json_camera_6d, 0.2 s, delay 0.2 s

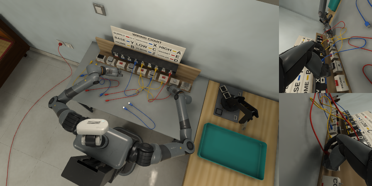R 286 -36 1373, 20 -23 95, -86 -50 6, 0, tips 16 33 107, 25 55 108, 6 45 63, -14 42 57. L -173 -157 1228, 22 -18 96, -97 -12 21, 15, tips 18 -24 108, 26 -68 109, 6 -43 74, -13 -40 66. Base. Camera 2108, 0 -34 -94
{"right": {"position": [0.286, -0.036, 1.373], "rotation": [-0.466, 0.832, 0.301, -0.861, -0.504, 0.060], "gripper": 0.000, "thumb": [0.016, 0.033, 0.107], "index": [0.025, 0.055, 0.108], "middle": [0.006, 0.045, 0.063], "ring": [-0.014, 0.042, 0.057]}, "left": {"position": [-0.173, -0.157, 1.228], "rotation": [-0.078, 0.977, 0.200, -0.971, -0.119, 0.206], "gripper": 0.015, "thumb": [0.018, -0.024, 0.108], "index": [0.026, -0.068, 0.109], "middle": [0.006, -0.043, 0.074], "ring": [-0.013, -0.040, 0.066]}, "base": [0.000, 0.000, 0.000]}

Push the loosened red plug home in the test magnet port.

{"right": {"position": [0.284, -0.034, 1.371], "rotation": [-0.540, 0.813, 0.218, -0.825, -0.562, 0.052], "gripper": 0.000, "thumb": [0.020, 0.048, 0.099], "index": [0.024, 0.041, 0.099], "middle": [0.006, 0.045, 0.063], "ring": [-0.013, 0.042, 0.057]}, "left": {"position": [-0.173, -0.157, 1.228], "rotation": [-0.078, 0.977, 0.200, -0.971, -0.120, 0.206], "gripper": 0.015, "thumb": [0.017, -0.024, 0.108], "index": [0.026, -0.068, 0.109], "middle": [0.006, -0.043, 0.074], "ring": [-0.013, -0.040, 0.066]}, "base": [0.000, 0.000, 0.000]}
